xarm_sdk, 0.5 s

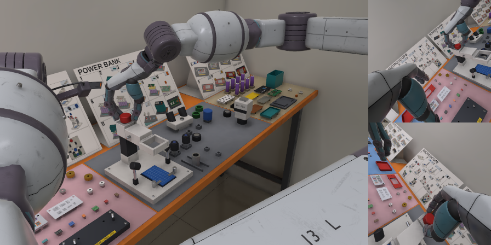R 828 131 187, 3 0 -100, 90 44 2, 35, tips 22 31 153, 30 86 154, 5 86 154. L 726 419 224, 0 0 -100, -94 34 0, 119, tips 22 14 152, 30 -130 154, 6 -130 154. Base. Camera 129 645 608, 59 -66 -47, -75 -66 -2
right.set_servo_cartesian([828.2, 130.7, 187.5, 178.7, 0.7, 116.2])
right.set_gripper_position(248)
right.move_thumb(21.5, 31.1, 152.6)
right.move_index(30.1, 85.9, 154.4)
right.move_middle(5.2, 86.4, 154.2)
left.set_servo_cartesian([725.7, 418.7, 224.5, 179.9, 0.0, -109.7])
left.set_gripper_position(850)
left.move_thumb(21.6, 13.5, 151.9)
left.move_index(29.9, -129.7, 153.6)
left.move_middle(5.8, -130.2, 154.5)
base.move(0.0, 0.0, 0.0)

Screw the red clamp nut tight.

right.set_servo_cartesian([828.7, 128.6, 188.5, 179.2, 0.2, 157.8])
right.set_gripper_position(260)
right.move_thumb(21.6, 30.0, 152.6)
right.move_index(30.1, 86.4, 154.4)
right.move_middle(5.2, 86.6, 154.2)
left.set_servo_cartesian([725.5, 419.3, 224.2, 179.8, 0.0, -109.7])
base.move(-0.1, 0.0, 0.0)
